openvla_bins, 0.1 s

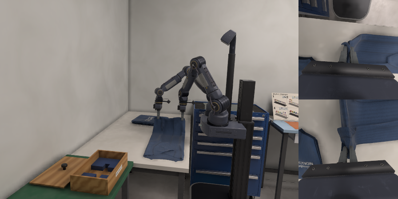R 80 155 1932, -2 99 17, -18 16 -97, 7. L 283 165 1894, -2 98 17, -19 17 -97, 8. Base. Camera 614, 2 -99 -17

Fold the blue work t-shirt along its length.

127 124 121 128 128 128 18 128 124 121 128 128 128 10 128 128 128
